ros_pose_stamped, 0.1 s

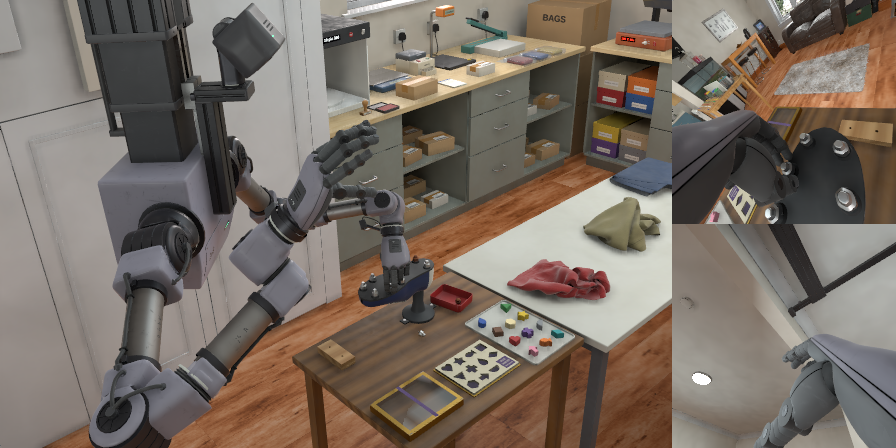R 429 -272 830, 91 40 9, 0 -23 97, 96, tips 15 -12 123, 26 105 124, 5 106 125, -16 106 122, -40 102 103. L 417 378 190, -1 0 -100, -12 99 0, 21, tips 15 -28 124, 22 -64 125, 5 -64 125, -12 -41 57, -27 -39 52. Base. Camera 514 -1243 1232, -13 88 -46, 99 11 -7
right_pose: {position: {x: 0.4290, y: -0.2716, z: 0.8300}, orientation: {x: 0.427, y: 0.521, z: 0.657, w: 0.338}}
right_gripper: {position: 0.0960}
right_thumb: {thumb_x: 0.0150, thumb_y: -0.0121, thumb_z: 0.1231}
right_index: {index_x: 0.0259, index_y: 0.1055, index_z: 0.1244}
right_middle: {middle_x: 0.0050, middle_y: 0.1064, middle_z: 0.1253}
right_ring: {ring_x: -0.0161, ring_y: 0.1062, ring_z: 0.1217}
right_little: {little_x: -0.0397, little_y: 0.1020, little_z: 0.1032}
left_pose: {position: {x: 0.4175, y: 0.3782, z: 0.1900}, orientation: {x: 0.058, y: -0.998, z: -0.002, w: 0.004}}
left_gripper: {position: 0.0206}
left_thumb: {thumb_x: 0.0152, thumb_y: -0.0280, thumb_z: 0.1237}
left_index: {index_x: 0.0219, index_y: -0.0635, index_z: 0.1250}
left_middle: {middle_x: 0.0050, middle_y: -0.0638, middle_z: 0.1248}
left_ring: {ring_x: -0.0116, ring_y: -0.0409, ring_z: 0.0574}
left_little: {little_x: -0.0274, little_y: -0.0387, little_z: 0.0521}
base: {forward: 0.0000, left: 0.0000, turn_left: 0.000}

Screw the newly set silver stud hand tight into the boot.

right_pose: {position: {x: 0.4289, y: -0.2718, z: 0.8300}, orientation: {x: 0.428, y: 0.520, z: 0.658, w: 0.338}}
right_index: {index_x: 0.0259, index_y: 0.1054, index_z: 0.1244}
right_ring: {ring_x: -0.0161, ring_y: 0.1062, ring_z: 0.1218}
left_pose: {position: {x: 0.4169, y: 0.3772, z: 0.1899}, orientation: {x: 0.310, y: -0.951, z: -0.002, w: 0.001}}
left_gripper: {position: 0.0253}
left_thumb: {thumb_x: 0.0152, thumb_y: -0.0257, thumb_z: 0.1236}
left_index: {index_x: 0.0216, index_y: -0.0654, index_z: 0.1250}
left_middle: {middle_x: 0.0050, middle_y: -0.0669, middle_z: 0.1245}
left_ring: {ring_x: -0.0116, ring_y: -0.0400, ring_z: 0.0630}
left_little: {little_x: -0.0274, little_y: -0.0372, little_z: 0.0572}
base: {forward: 0.0001, left: -0.0001, turn_left: 0.000}
